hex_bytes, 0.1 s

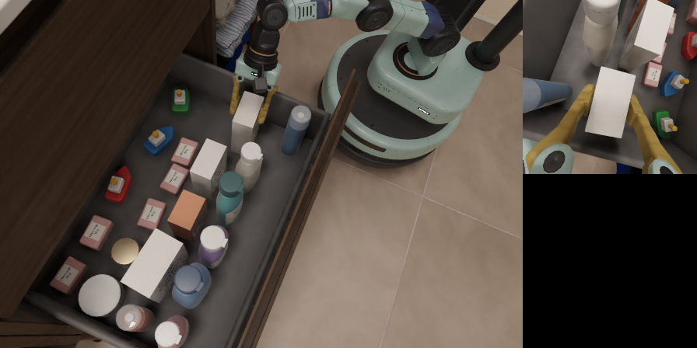R 39 775 459, -14 89 -44, -95 0 30, 47. Camera 915, 8 93 37, 100 -9 0

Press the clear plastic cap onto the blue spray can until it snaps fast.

80080080080080080047B
